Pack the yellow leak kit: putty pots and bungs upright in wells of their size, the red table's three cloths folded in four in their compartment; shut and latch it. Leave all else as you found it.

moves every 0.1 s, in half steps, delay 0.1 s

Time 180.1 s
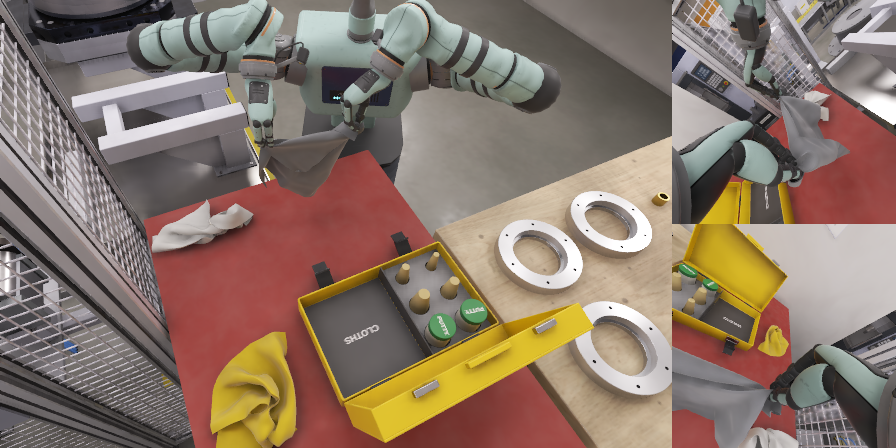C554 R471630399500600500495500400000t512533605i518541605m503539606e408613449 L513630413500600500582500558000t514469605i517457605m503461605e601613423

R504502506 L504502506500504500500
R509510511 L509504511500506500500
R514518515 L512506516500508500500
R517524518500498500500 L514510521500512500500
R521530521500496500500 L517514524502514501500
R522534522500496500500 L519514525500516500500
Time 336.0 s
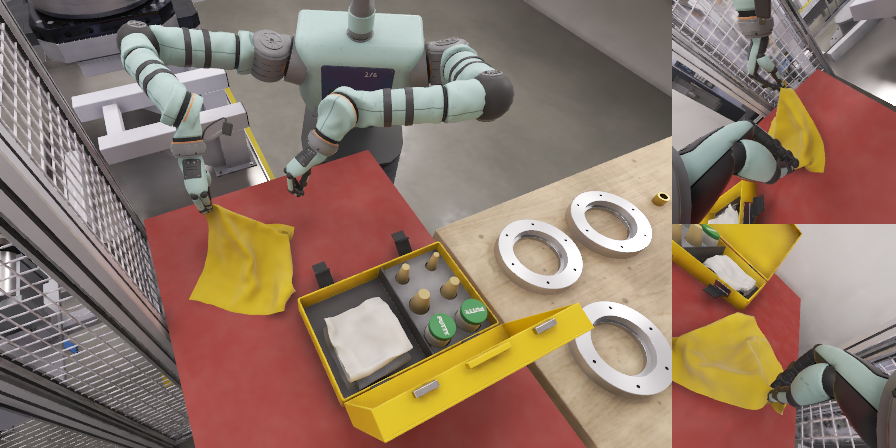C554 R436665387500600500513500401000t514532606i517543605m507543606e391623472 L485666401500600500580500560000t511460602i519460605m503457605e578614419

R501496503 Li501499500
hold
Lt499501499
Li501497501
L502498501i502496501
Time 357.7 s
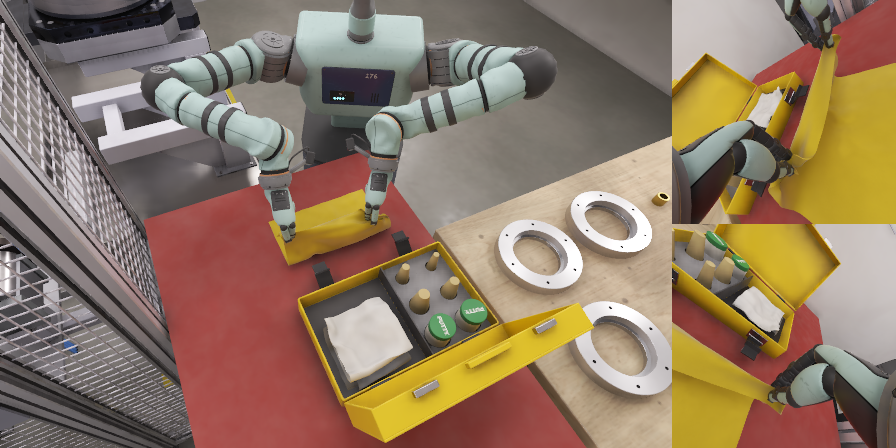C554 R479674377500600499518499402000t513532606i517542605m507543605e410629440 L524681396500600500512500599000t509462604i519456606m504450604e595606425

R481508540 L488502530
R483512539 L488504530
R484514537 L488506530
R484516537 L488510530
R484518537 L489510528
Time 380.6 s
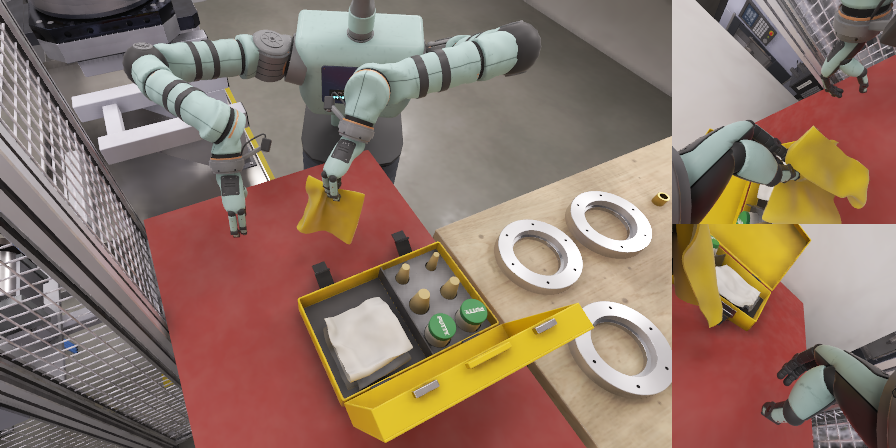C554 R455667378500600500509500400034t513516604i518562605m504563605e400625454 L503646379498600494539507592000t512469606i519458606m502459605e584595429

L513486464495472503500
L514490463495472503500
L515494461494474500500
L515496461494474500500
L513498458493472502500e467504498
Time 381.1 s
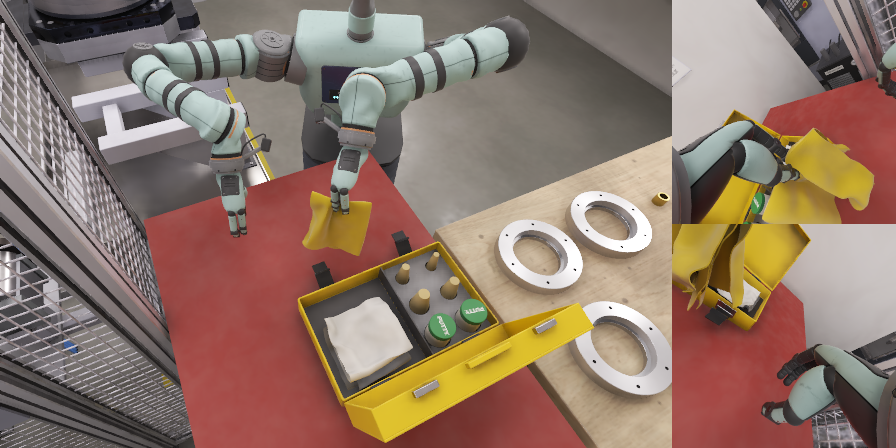C554 R455667378500600500509500400034t513516604i518562605m504563605e400625454 L506644368499599489515511598000t512469605i519458606m502459605e578595429

L513498458493472502500e465506497
L515496459494474500500e466510495
L515498459494474500500
L515500459493472502500
L515500459493472502500
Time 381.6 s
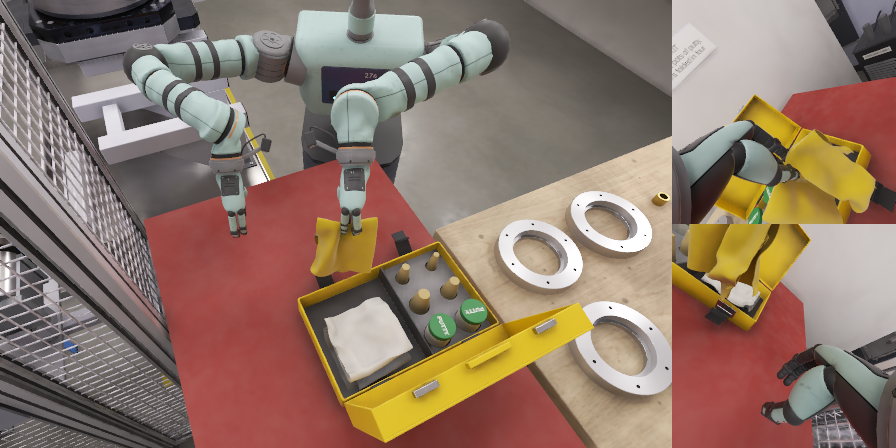C554 R455667378500600500509500400034t513516604i518562605m504563605e400626454 L510644356501599484489516598000t512469605i519458606m502459605e568597428

L515498459494474500500
L513500464494478500500
L511500472494482500500
L509498480496486501500
L507498485497490501500
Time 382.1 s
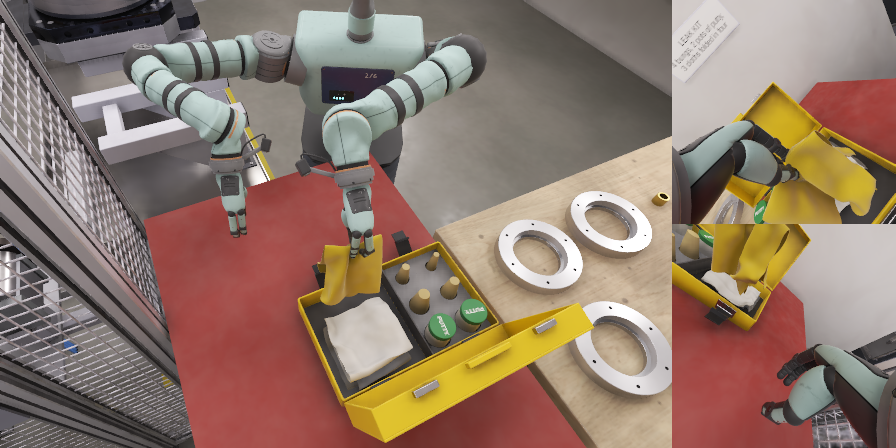C554 R455667378500600500509500400034t513516604i518562605m504563605e400626454 L513644345504598480468520593000t512469605i519458606m502459605e560603426

hold
L504496501498498499500
hold
hold
hold
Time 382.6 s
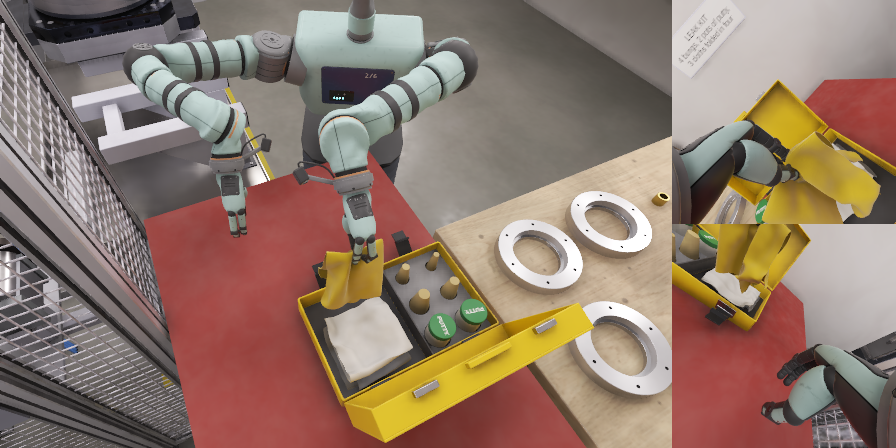C554 R455667378500600500509500400034t513516604i518562605m504563605e400626454 L513644343505598480465521591000t512469605i519458606m502459605e559604426

hold
hold
hold
hold
hold
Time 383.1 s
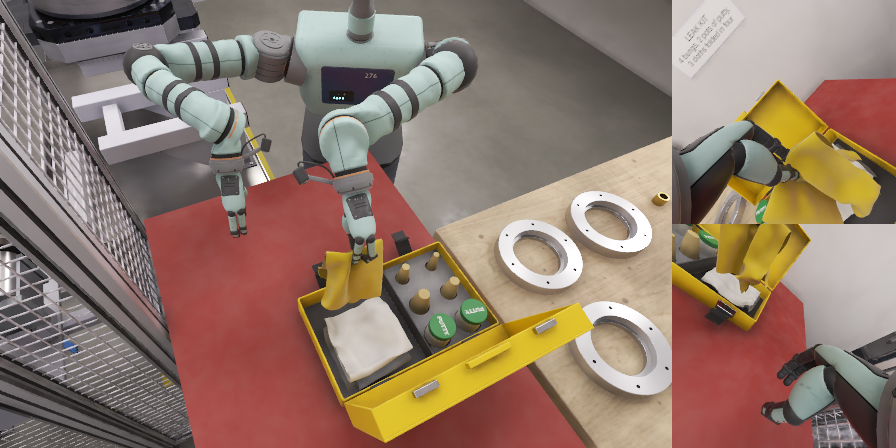C554 R455667378500600500509500400034t513516604i518562605m504563605e400626454 L513644343505598480465521591000t512469605i519458606m502459605e559604426

hold
L503504503
L504512501
L506522502
L505530504
L503534505
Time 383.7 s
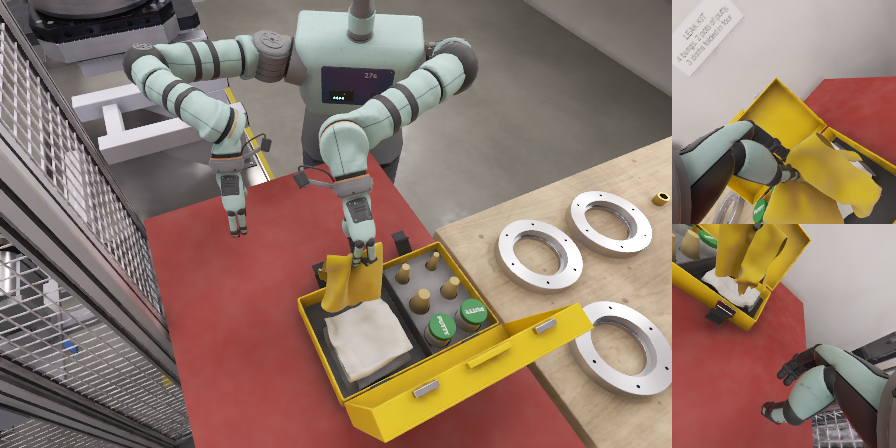C554 R455667378500600500509500400034t513516604i518562605m504563605e400626454 L513649343505598480465521591000t512469605i519458606m502459605e560605425

L499534508
L496528520
L492520531502500501500
L488514538
L486512537501500503500e491490508
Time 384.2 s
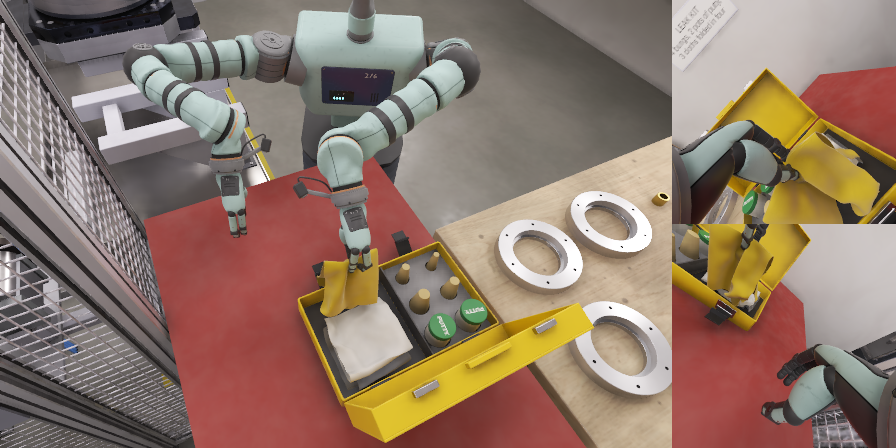C554 R455667378500600500509500400034t513516604i518562605m504563605e399626454 L512657348504598480465520591000t511469605i519458606m502459605e560605425

L491518527
L498524512
L507524492500500500500
L516520478497500501500
L518514470495500503500
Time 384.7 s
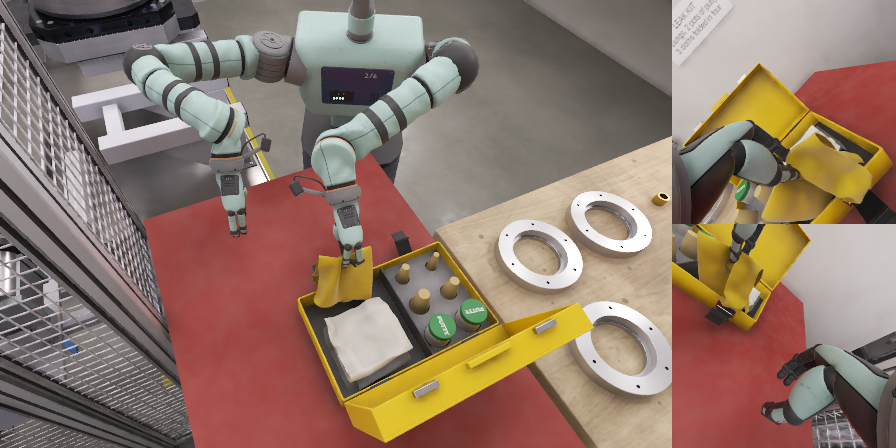C554 R455667378500600500509500400034t513516604i518562605m504563605e400626453 L510663350504598480465520591000t511469605i519458606m502459605e560606424

L520512469494500500500
L520512469494502500500
L519516468493502502500
L518518470493500502500
L517520472494500500500
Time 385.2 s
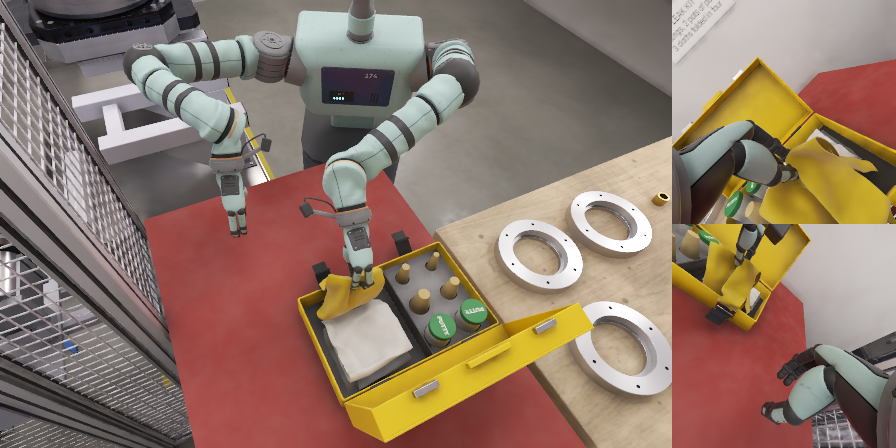C554 R455667378500600500509500400034t513516604i518562605m504563605e399626454 L515668340502597475465524591000t511469605i519458606m502459605e561612421

L517522472494502500500
L517522474493502502500
L517522474494500500500
L517522474492500499500
L517524474492500499500
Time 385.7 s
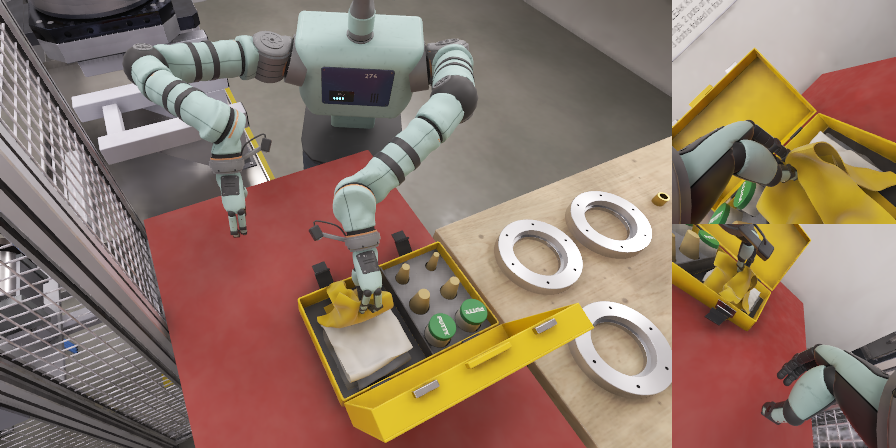C554 R456667378500600500509500400034t513516604i518562605m504563605e399626454 L519675332502595470466529589000t511469605i519458606m502459605e561620418

L517522472494500500500
L517520472494502500500
L517522474492502499500
L517522474492500499500
L517520474494500500500
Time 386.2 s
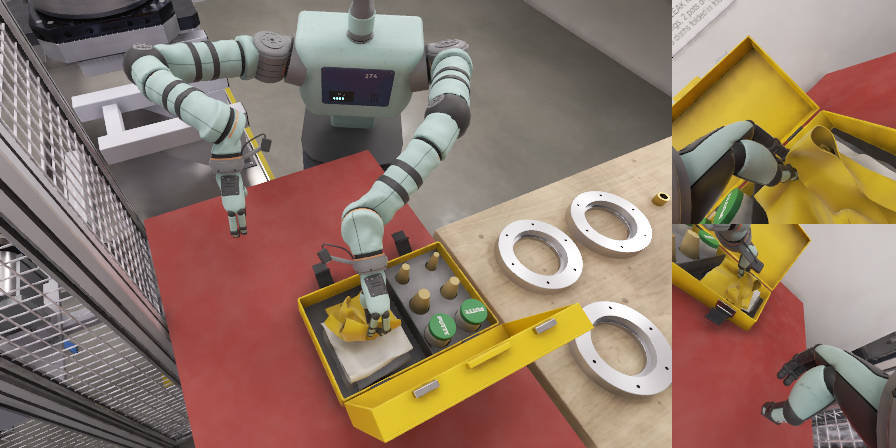C554 R455667378500600500509500400034t513516604i518562605m504563605e399626454 L523682323503593464467535588000t512469605i519458606m502459605e559630416

L516516476494500500500
L514514481494500500500
L510510488
L508504494496500501500
L506502500
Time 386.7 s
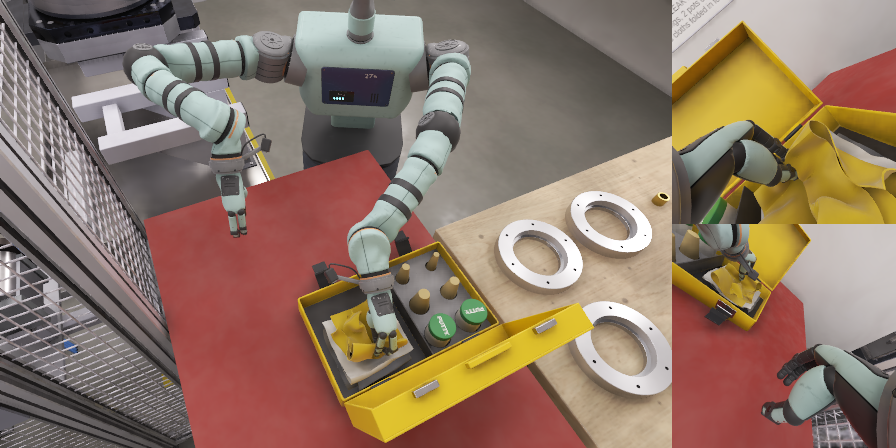C554 R455667378500600500509500400034t513516604i518562605m504563605e399626454 L526687317503592461467538586000t512469605i519458606m502459605e557638416

hold
hold
hold
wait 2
L504494508
hold
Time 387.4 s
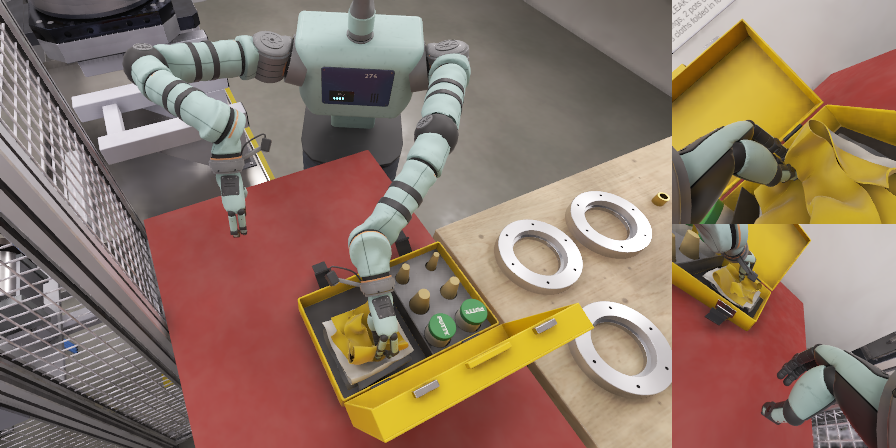C554 R455667378500600500509500400034t513516604i518562605m504563605e399626454 L526687317503592460467539586000t512469605i519458606m502459605e557638416

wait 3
L503496505i496520490
L503494505t504476489i497515493m502504497
Lt502493496i499500498m501495499
L504494506t501508499i500487501m501485501
L504494506t501512499i499484499m501485500
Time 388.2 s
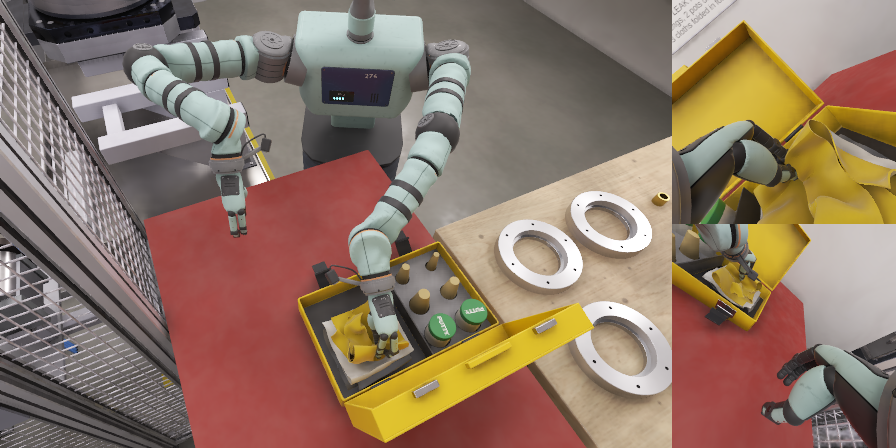C554 R455667378500600500509500400034t513516604i518562605m504563605e399626454 L526686317503591460467539586000t512468605i518456606m502456604e558637416

L503492505t501515500i499483499m501486500
Lt500508500i499492499m501494500
L503494505
L504490506
L504486506t500499500i500501500
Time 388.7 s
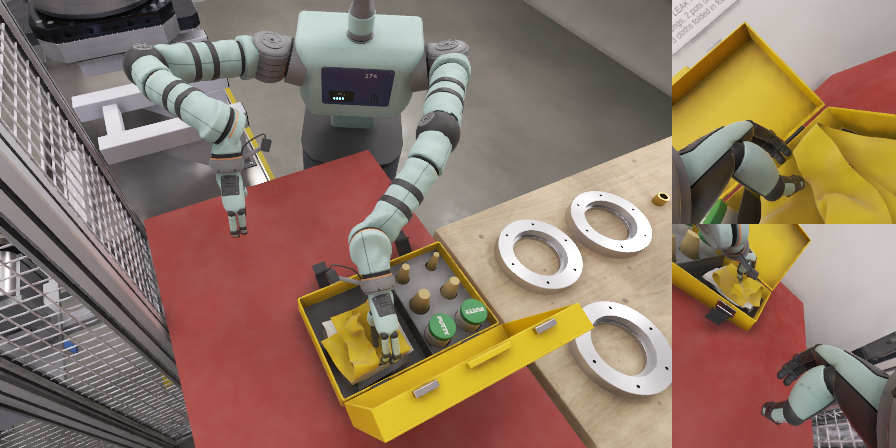C554 R455667378500600500509500400034t513516604i518562605m504563605e399626454 L526685317503591460467539586028t512481604i517440605m503441605e558636416

L502474507
L503460511502502501500e501472503
L502458526505502504500
L502464539510502507500
L504472547514504509500
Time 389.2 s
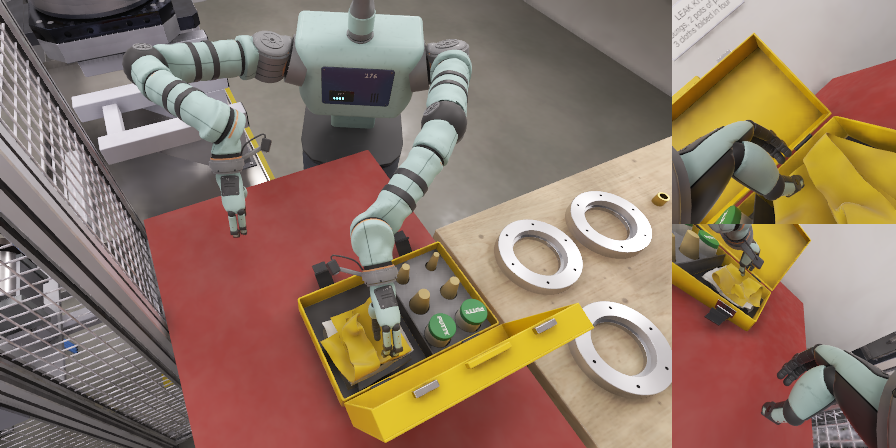C554 R455667378500600500509500400034t513516604i518562605m504563605e399626454 L526678320501592462467536587026t513480604i517441605m504441605e562625417

L503478551515506511500
L502482547514504509500
L502486539512502508500
L501490530508502507500
L502490521507502504500
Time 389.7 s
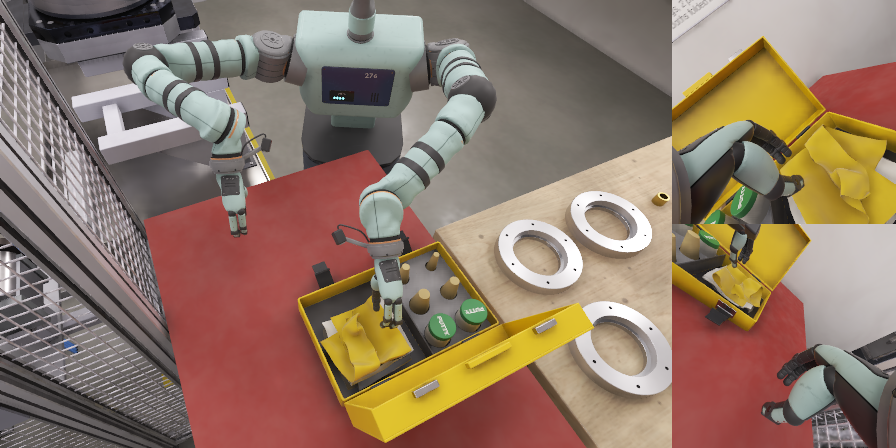C554 R456667378500600500509500400034t513516604i518562605m504563605e399626454 L526674331492596473467523592026t513480604i517441605m504441605e572615418

hold
L504496506
hold
hold
hold
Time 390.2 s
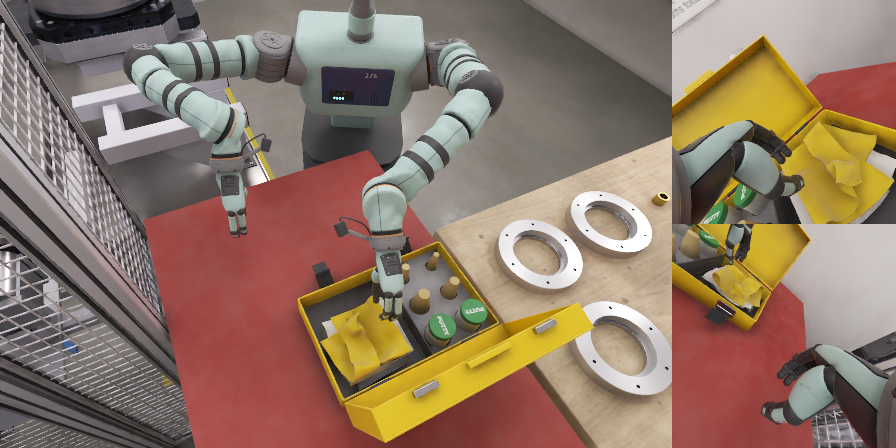C554 R455667378500600500509500400034t513516604i518562605m504563605e399626454 L526673333490596475468521592026t513480604i517441605m504441605e573614419

hold
L501498503
L502498501
L502498501
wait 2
L501502504501502503500
L501510504501502504500
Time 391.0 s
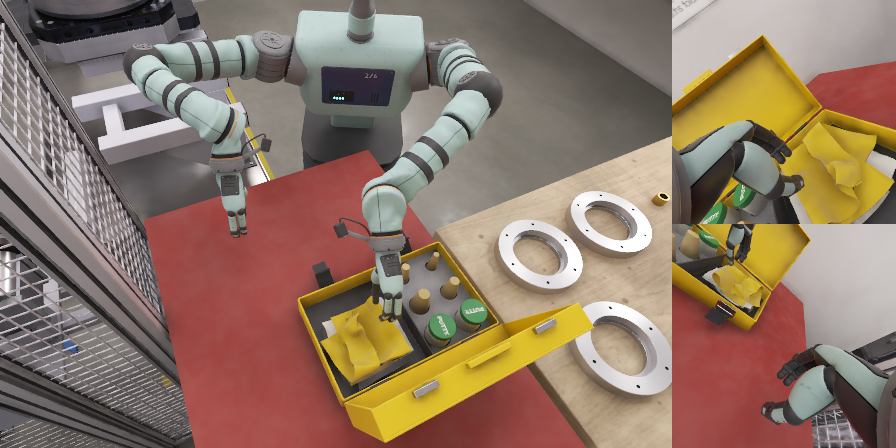C554 R455667378500600500509500400034t513516604i518562605m504563605e399626454 L525673333490596475468521592026t513480604i517441605m504441605e573615418

L498518506501504509500
L498524506503504511500
L498528506503504511500
L496532505503506511500
L494532504501504509500e496522492
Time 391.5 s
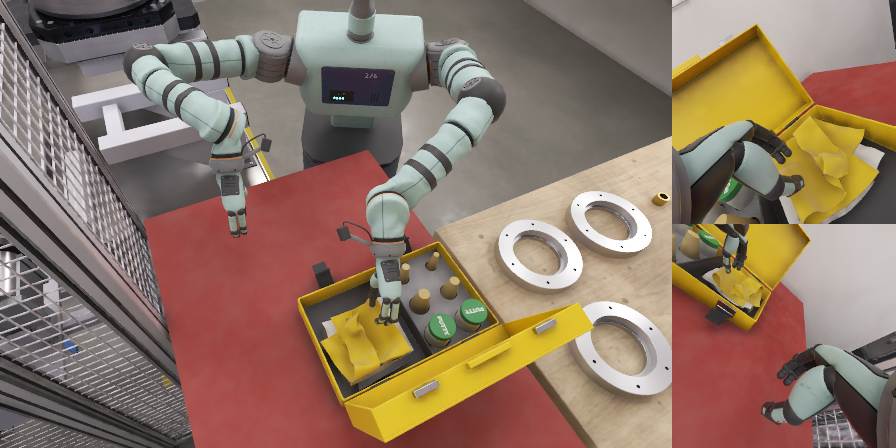C554 R456667378500600500509500400034t513516604i518562605m504563605e399626454 L524680334481596478470516594026t513480604i517441605m504441605e576619417

L492532504501502504500
L485524501
L478518497
L473510493
L466500493
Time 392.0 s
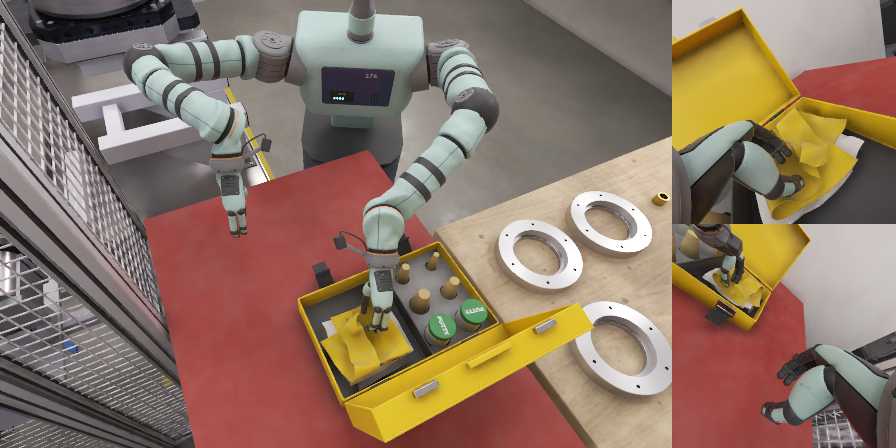C554 R455667378500600500509500400034t513516604i518562605m504563605e399626454 L519688333478595479471514595026t513480604i517441605m504441605e570624416

L466498493
L467498492i500499500
L467498492t500496500i500502500m500502500
L467498492t501492498i500504499m500503499
L467496492t501490498i500506499m500503499
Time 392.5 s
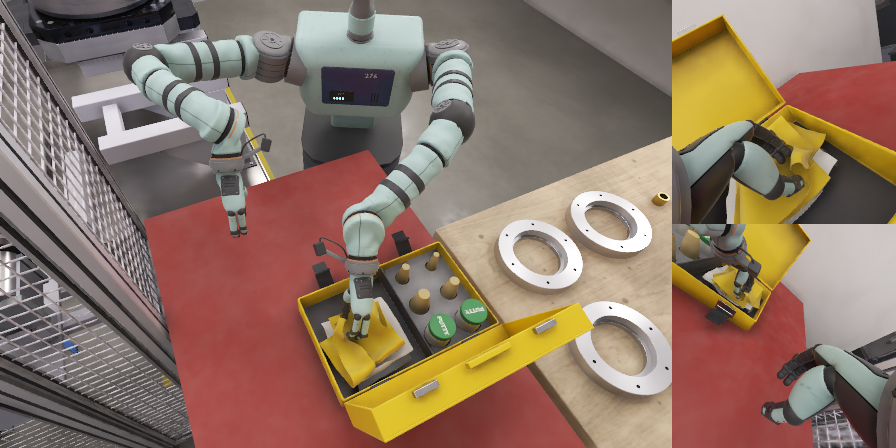C554 R455667378500600500509500400034t513516604i518562605m504563605e399626454 L509689330478595479471514595024t513478604i517442605m504442605e560632416

L470490495t501494499m500503500
L483478501t500499500i500501500m500501500
L498466508t499502501i500499501
L511462512500500500500t499503501
L521466513501500498500t499508501i500496501m500497500
